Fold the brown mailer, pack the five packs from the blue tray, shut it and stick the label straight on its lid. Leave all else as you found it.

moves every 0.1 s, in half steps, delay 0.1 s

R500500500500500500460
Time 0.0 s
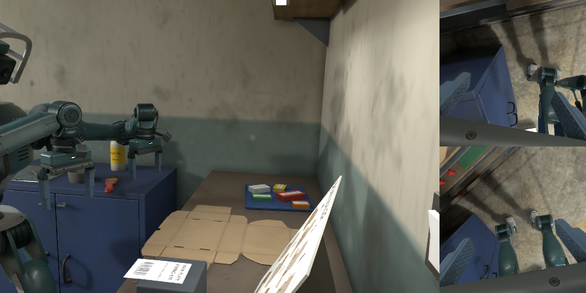C510 R409577478500600500447500415110e359546426 L436586573499600500447500415110e404558635

R507492477503504495460e483482482 Le500498500
R518480443505508487460e458460456
R526466403508512479460e439456442
R533456380512516474460e431476440
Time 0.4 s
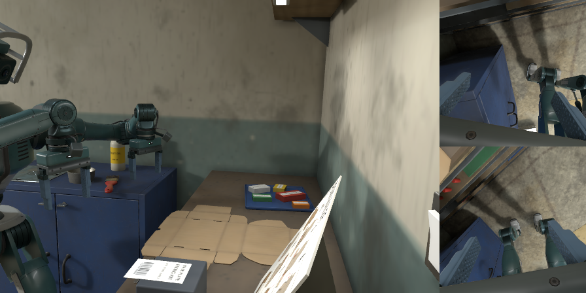C510 R413573467508600503443507418083e352540418 L436585573499600500447500415110e404557635

R535458381512516472460
R532462396509514475460
R521476429506510483460
R509490469502504492460
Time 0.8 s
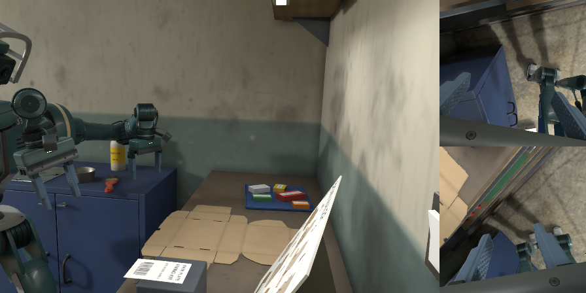C510 R419565446525596509438524426047e342540410 L436585573499600500447500415110e404557635

R501498494500500498460
R500500502500500500462
hold
hold
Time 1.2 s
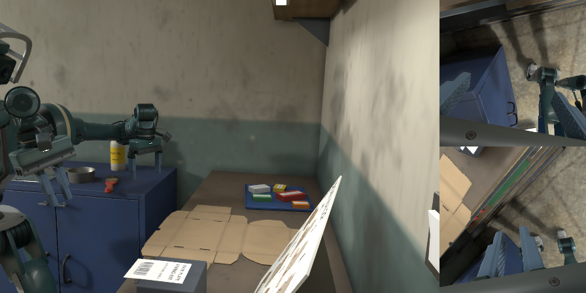C510 R420565445526596509438524426011e341540409 L436586573499600500447500415110e404557635

L502500498498500498500
L509502494497500495500
R500500500 L517502485494502491500
L527502479493502486500e505504497
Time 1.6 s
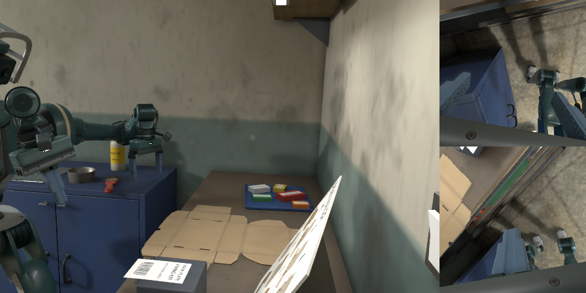C510 R419565445526596509438524426000e341540409 L438586572503600498446500416110e404557635

L534500472490502481500e505508497
L542498466487504477500e505510495
L549494459484506470500e503510496
L559488453481508465500e503512496
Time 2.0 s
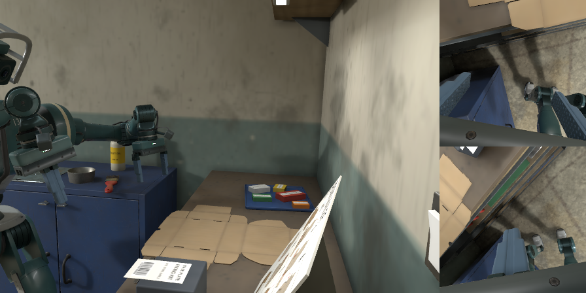C510 R420565445526596509438524426000e341540409 L447585565519598489444502417110e405559634

L564480448480510461500e506514493
L570470441479514455500e508516491
L571458435478516450500e511516488
L570444429477520444500e511516488
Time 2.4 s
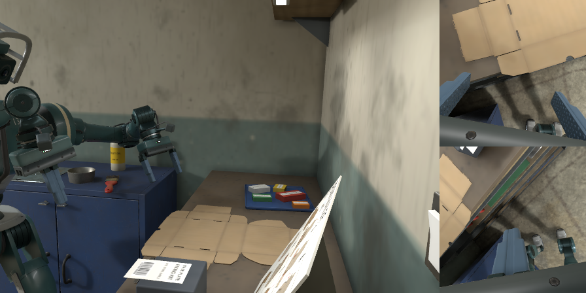C510 R419565445526596509438524426000e341540409 L461580554546585473438509422110e407561632

L564428421476524438500e511518486
L554416417479528434500
L543400411480532428500e519512479
L527386410484536423500e519512479
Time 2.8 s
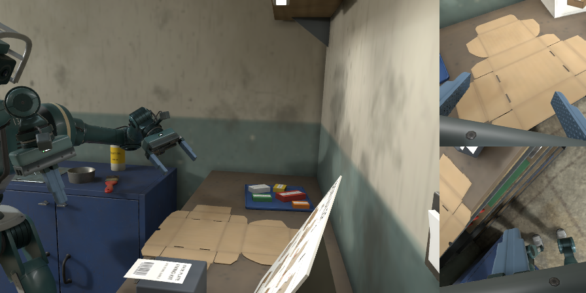C510 R420565445526596509438524426000e341540409 L473563537571551452432530432110e410563629

L511378410487538417500e519514477
L500374412495538409500e522518474
L493374415503536398500e528518465
L484376419511532388500e531520458
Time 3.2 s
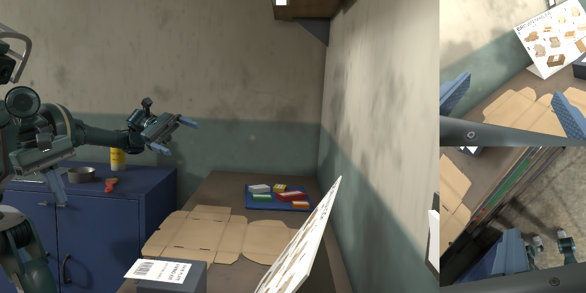C510 R419565445526596509438524426000e341540409 L475538519572503431448568449110e415566623

L470386420519526379500e535520450
L450400416523520372500e537518442
L431420410524516368500
L410442403525514360500
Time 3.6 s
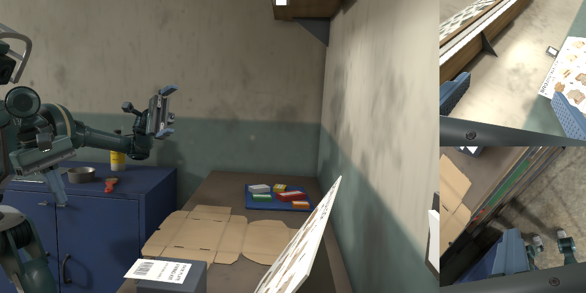C510 R420565445526596509438524426000e341540409 L466517501542463417518593468110e423569611

L392468402526512358500
L380496399524512356500
L377524403522514355500e536478426
L382554410520518357500e533466429
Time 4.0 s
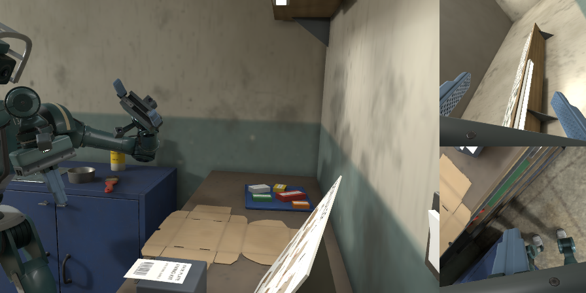C510 R419565445526596509438524426000e341540409 L443515480491463407589538476110e431566597

L392578420519522359500e529458430
L410598434519526361500e525454432
L433612447520530365500e521444439
L459620463523536370500e516438442
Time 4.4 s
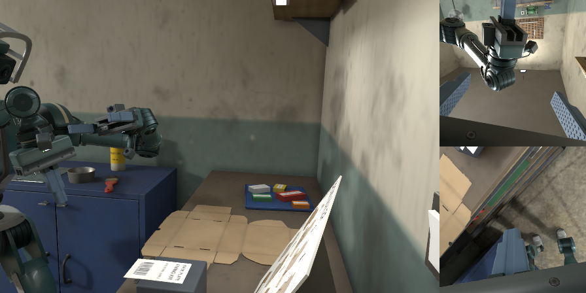C510 R419565445526596509438524426000e341540409 L424534465456507410577452458110e437556584

L486616481527538381500e510442443
L509610496530540388500e507442448
L531600509532538398500e502440453
L547582518533538409500e498444459
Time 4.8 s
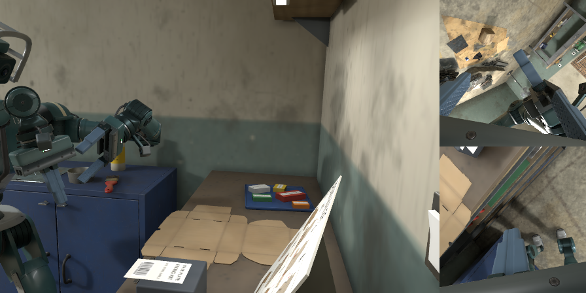C510 R419566445526596509438524426000e341540409 L424557463461561431507427431110e438544573

L556564526536536418500
L557548532538532428500
L558536535537528438500
L558520535535524448500
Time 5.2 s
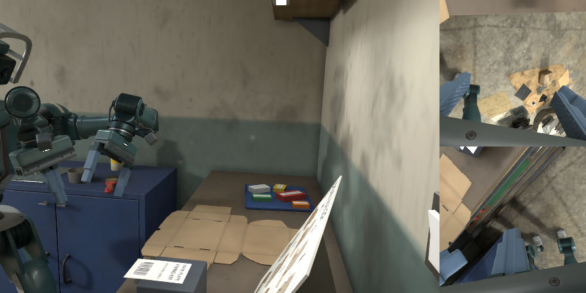C510 R419565445526596509438524426000e341540409 L436568470488591459456458420110e437535566

L552510533534522456500
L543502529530516465500
L538496524524512472500
L528496520519510477500
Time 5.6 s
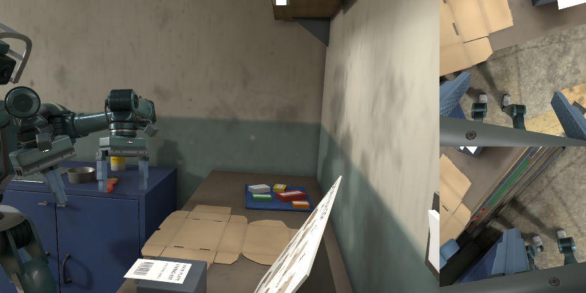C510 R419565445526596509438524426000e341540409 L446569476509598480438490422110e436529561

L521496515513506484500
L511498508508502493500
hold
hold
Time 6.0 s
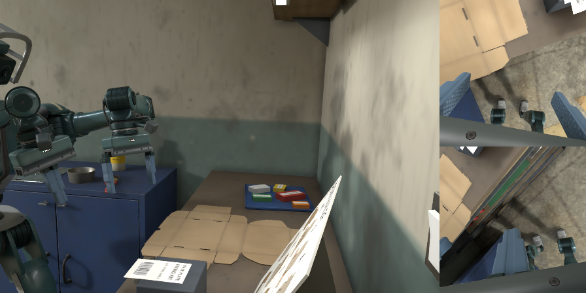C510 R420565445526596509438524426000e341540409 L449568479516598487436500423110e435527560

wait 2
L498500500500502498460
L498500500500502498460
L500500500500500498460
L500500500500500500460
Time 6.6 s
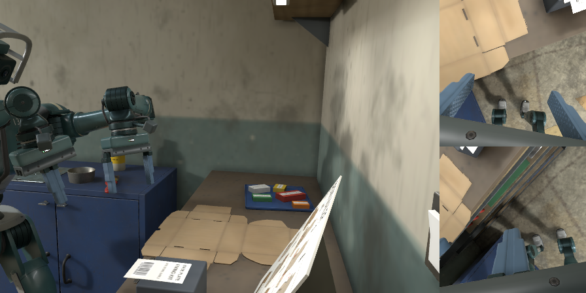C510 R419565445526596509438524426000e341540409 L449568479516598487435500424091e435527560

L500500500500500500460
L500500500500500500460
L500500500500500500460
L500500500500500500460
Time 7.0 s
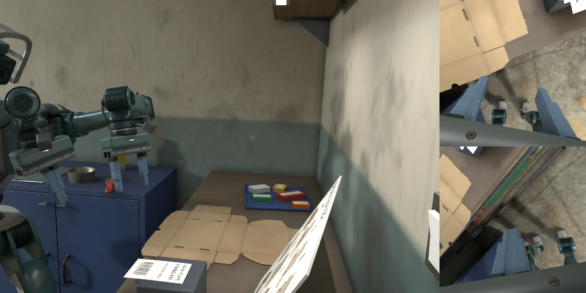C510 R420565445526596509438524426000e341540409 L449568479517598487435501424055e435527560

L500500500500500500460
L500500500500500500460
L500500500500500500467
hold
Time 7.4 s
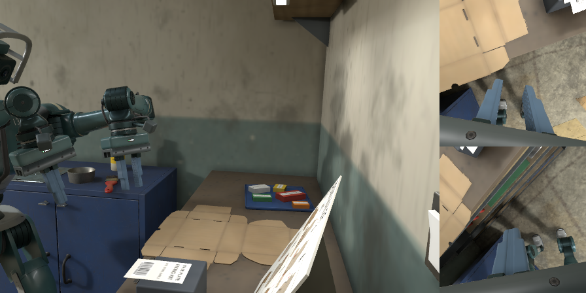C510 R420565445526596509438524426000e341540409 L449568479517598487435501424019e435527560

B501500503
B505499513
B511499527
B516499541
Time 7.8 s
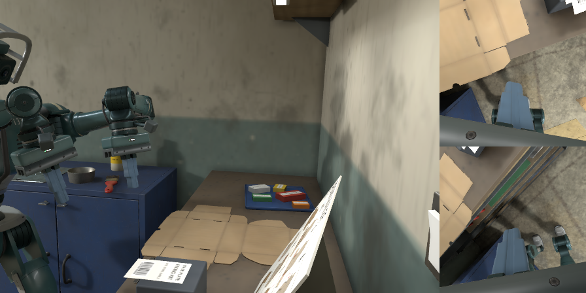C510 R422565447526596510440524424000e347540409 L450568481517598487437501422000e435527563

B521499553
B525498564
B528498571
B530498576
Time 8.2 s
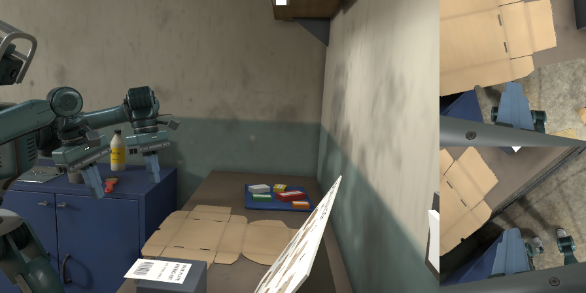C510 R442565459524596514453524415000e376540410 L464568497519598490451501413000e436527577

B530499577
B529499576
B527499571
B525498564
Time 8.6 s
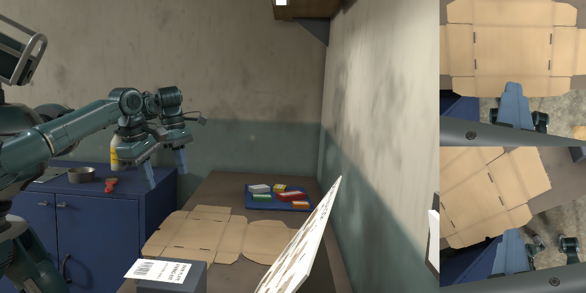C510 R465565481520596519472524407000e411540419 L478568524520598494471500404000e433527595

B522498555
B517499544
B512500530
B506500516
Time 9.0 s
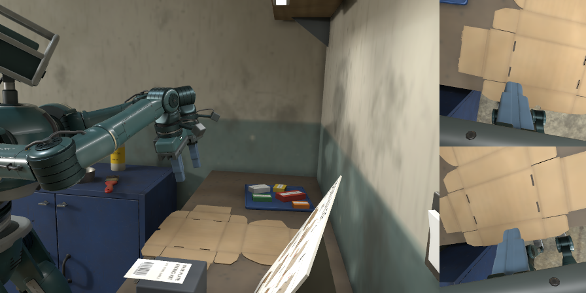C510 R478565499517596522487524404000e431540428 L485569543521598497486500401000e429527605

hold
hold
hold
hold
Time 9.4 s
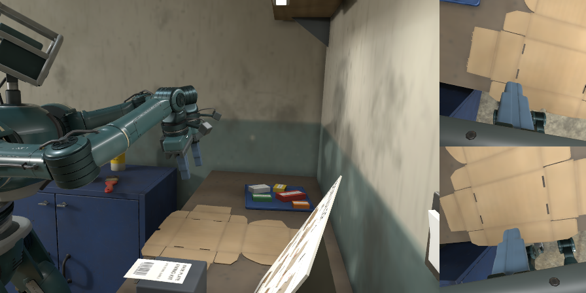C510 R479565501517596522488524404000e432540428 L485568545521598498487501401000e429527606

hold
R500506500 L500506500
R500518500e500518500 L500518500e500518500
R500530500e500532500 L500530500e500532500
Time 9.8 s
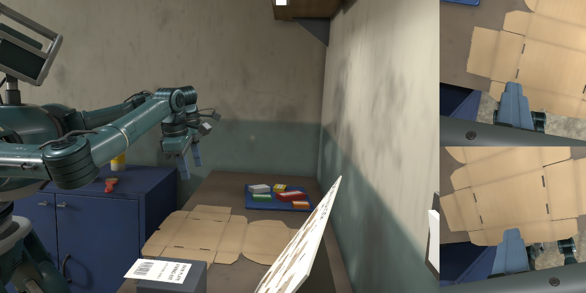C510 R479567501517596522488524404000e432541428 L485570545521598498487501401000e429528606

R500532500e500534500 L500532500e500534500
R500518500e500520500 L500518500e500520500
hold
L500500500
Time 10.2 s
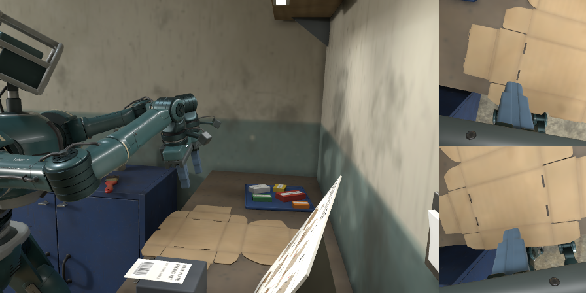C510 R479571501517596522488524404000e432546428 L485574545521598498487501401000e429533606

hold
hold
R507522497 L513520497
R513544495 L526540493
R520566490 L539562488
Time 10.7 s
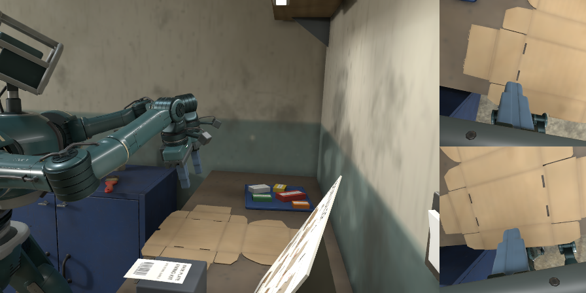C510 R479574501517596522488524404000e432548428 L486577545521598498487500401000e430535604

R523576488 L548574488
R525588489500502500500 L554586485
R527598487 L556592485
R527604487 L552602486498502500500
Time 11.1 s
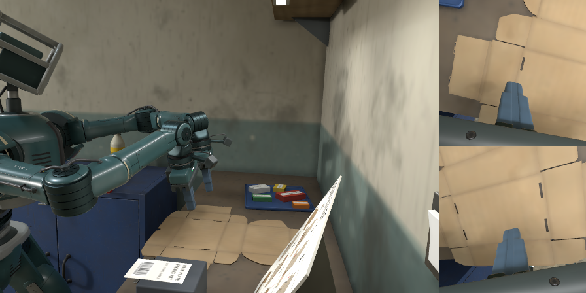C510 R484591499517596522488524404000e432557427 L497593542521598498487501401000e435543597

R524602491 L543604491
R515576495 L524580495500500500500
R504546499 L509546498
R498518500 L502520500
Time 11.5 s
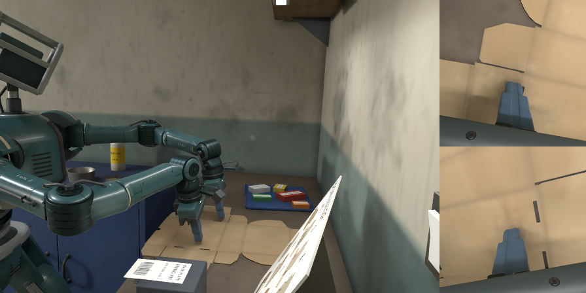C510 R489609497517596522487525404000e431564427 L504610540520598497487500401000e437551592

L500520500
R498514500
hold
R498514502 L500520502
R492514511 L494518509
